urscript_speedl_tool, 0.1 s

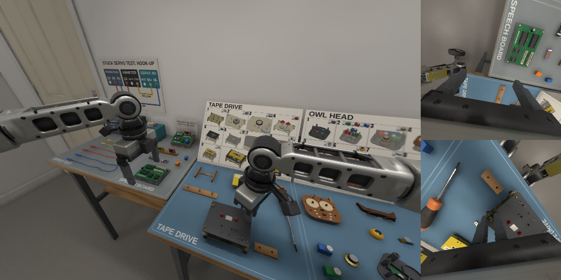R 113 377 243, 0 100 0, -76 0 -66, 14. L -212 304 351, 0 100 0, 33 0 94, 102. Base. Camera 435, 0 49 87, 100 0 0

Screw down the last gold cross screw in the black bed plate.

speedl(in_tool([0.000, 0.000, 0.000, 0.00, 0.00, -2.22]), a=5) # right
rq_move(223) # right
speedl(in_tool([0.000, 0.000, 0.000, 0.00, 0.00, 0.00]), a=5) # left
rq_move(19) # left
set_base([0.000, 0.000, 0.00])
